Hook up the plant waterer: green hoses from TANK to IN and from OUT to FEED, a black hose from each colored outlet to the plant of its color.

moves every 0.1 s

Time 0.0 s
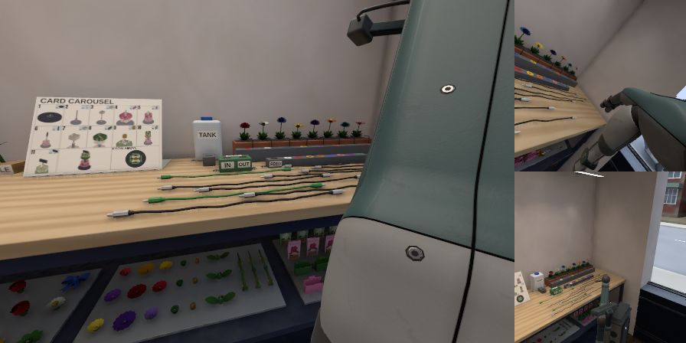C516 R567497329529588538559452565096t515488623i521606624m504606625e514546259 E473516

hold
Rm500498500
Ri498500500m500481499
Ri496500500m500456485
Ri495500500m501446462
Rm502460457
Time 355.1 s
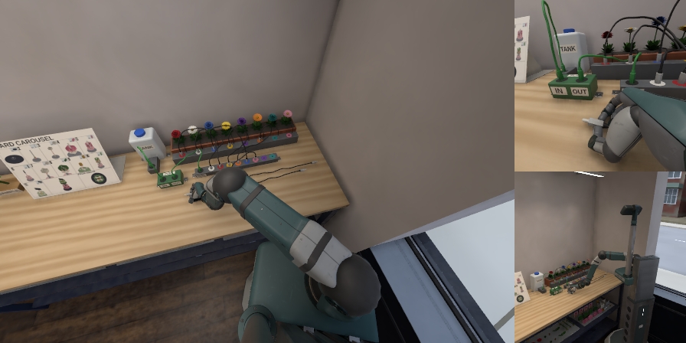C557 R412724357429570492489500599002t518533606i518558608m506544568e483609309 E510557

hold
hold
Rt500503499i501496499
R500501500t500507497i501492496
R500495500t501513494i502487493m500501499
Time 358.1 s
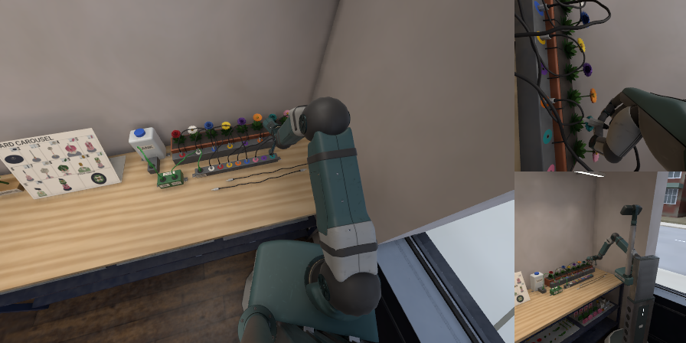C557 R523672430533571562432472568001t517534606i519557608m506545563e535569326 E510557

R550509533505498479500
R546521533505499480500
R538534531504499483500
R530542527503499486500
R522541521502499489500
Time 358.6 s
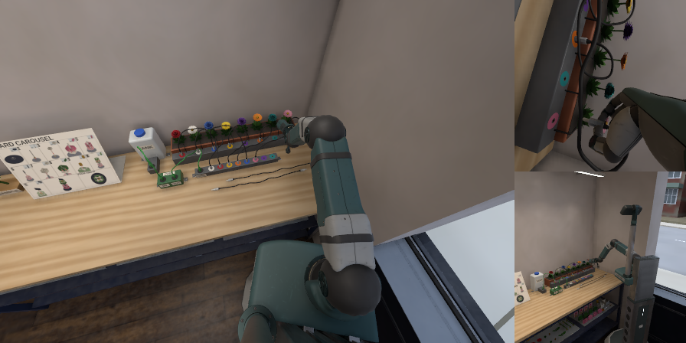C557 R545688447552552568424491565001t517534606i519557608m506545563e543589336 E510557

R515534516502499492500
R509524511501499494500
R506515507
R503507503501500499500
hold
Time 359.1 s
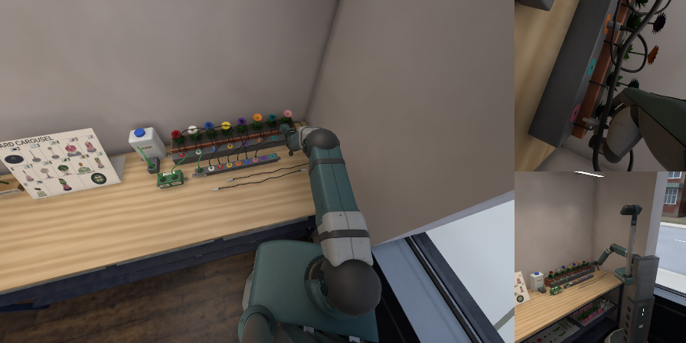C557 R550697451555547569423496564001t517534606i519557608m506545563e546604339 E510557

hold
R499500500
R499500500499500500500t502516491i503485490
R499502500496501503500t502517491i503484490
R498505501494502506500t502517490
R499507501496502505500
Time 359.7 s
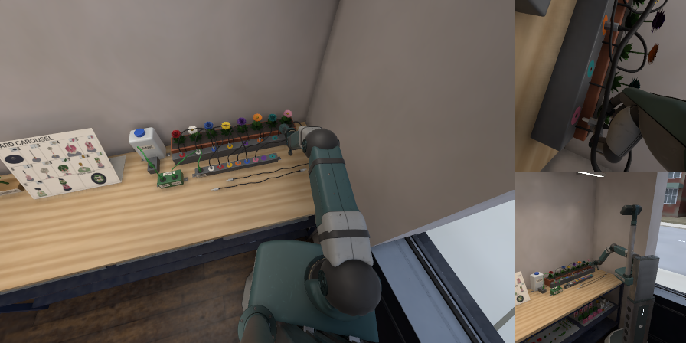C557 R549698451554553566425496566001t517534606i519557608m506545563e546604339 E510557

R500507500498501502500
R500507500
R500507500
R500509499
R500509499
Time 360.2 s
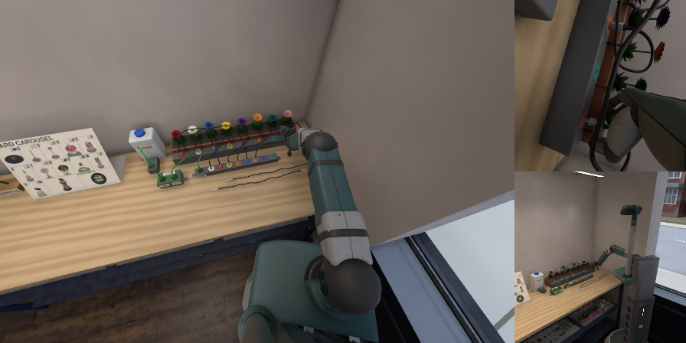C557 R549702452554555564425495566001t517534606i519557608m506545563e546607339 E510557

R500509499
hold
hold
R501509499t503518490i503483489
R502510498t503519489i503482488
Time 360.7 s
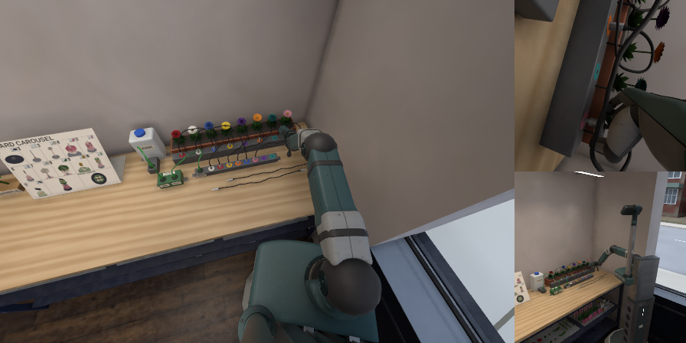C557 R549702452553555565425494566001t516534606i519557608m506545563e545608340 E510557

R503512498t504519489
R503513498
R503514498
hold
hold
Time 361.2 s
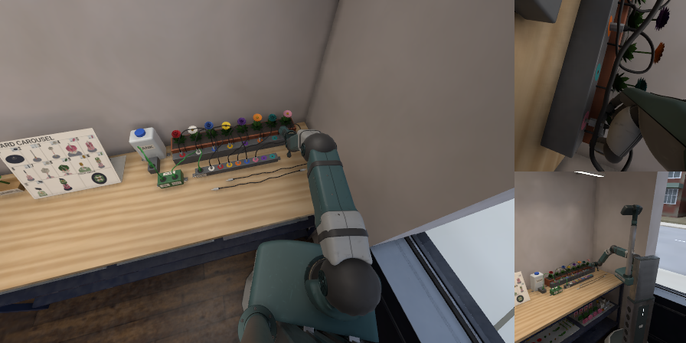C557 R549702452553554565426493566001t516534606i519557608m506545563e545609340 E510557

hold
hold
R503515498
R503516498
R504516499
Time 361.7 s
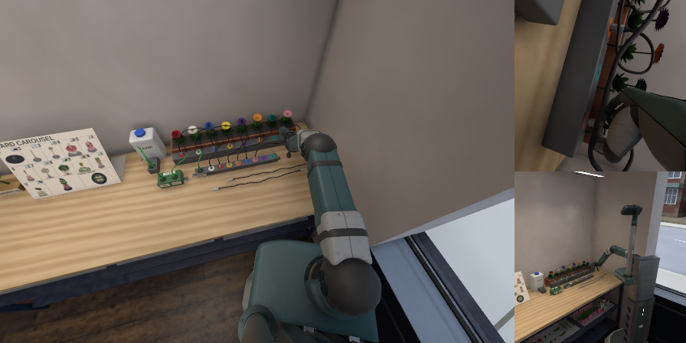C557 R548703452553554565426493566001t517534606i519556608m506545563e545609341 E510557

hold
R503515501
R502515501
R502515499
R503515497
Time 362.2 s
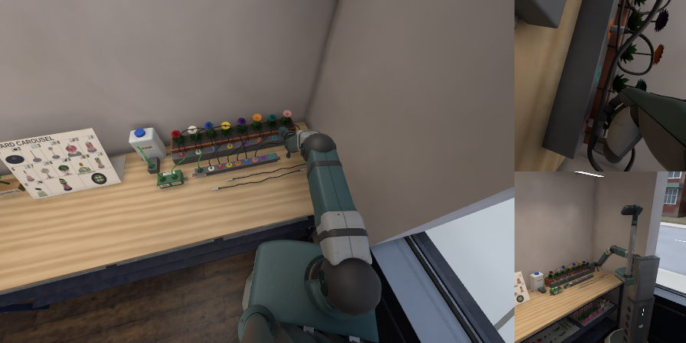C557 R548703452553554566425493566002t516534607i519556608m506545563e545609341 E510557

R506515498
R508514499
R507514500
R505514501
hold
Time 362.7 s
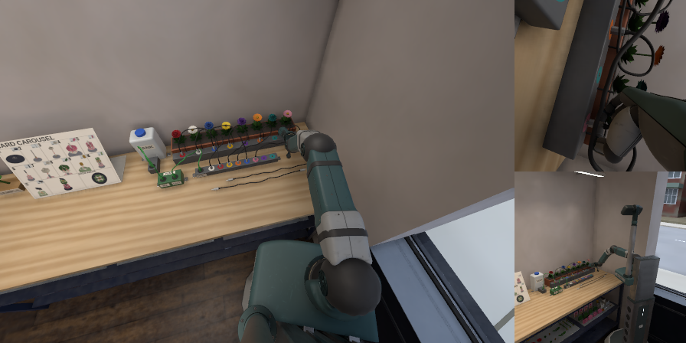C557 R548703451553554566425493566002t516534607i519556608m506545563e545609341 E510557

hold
hold
R505510501
R505507501t503516491i503487491
R504503501t501506497i501495497
R503500501t500499500i500501500
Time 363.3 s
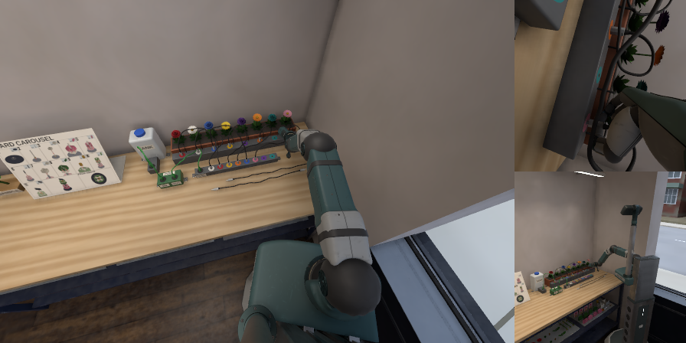C557 R548703451553555565425494566002t517533607i519556608m506545563e545608340 E510557

R503500501t500497500i500504500
R504500501t499495501i499506500
Rt500493500i499511500m500499505
Rt500495499i498512500m500498507
Rt501500498i498512501m500498507
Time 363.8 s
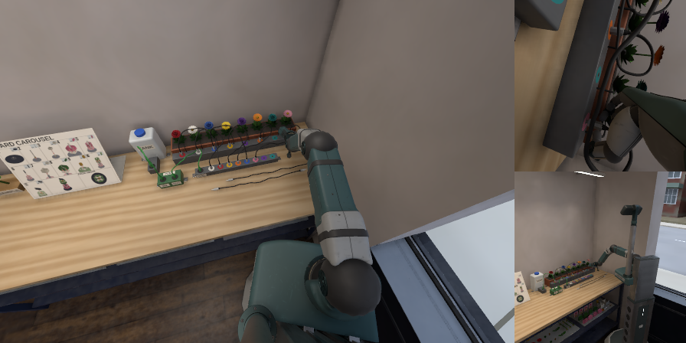C557 R548702450553555565425495566013t516526607i518564607m506543567e545607340 E510557

Rm500500506
Rm500501504
R502498501501500499500t501501500m500501503
R502495502502499498500t501505500i500499501
R502493502503499497500t500504500i500496500
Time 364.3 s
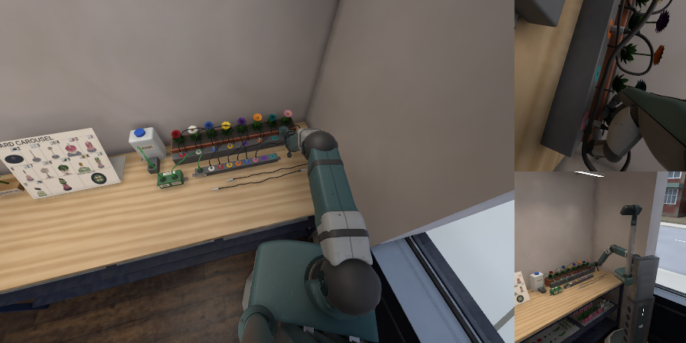C557 R549702450554553565425495566013t518529606i517570607m506544574e545606339 E510557

R502493501503499498500t500503500i501495500
Ri501495500
Ri500495500
Ri500495500
Rt500501500i500495500
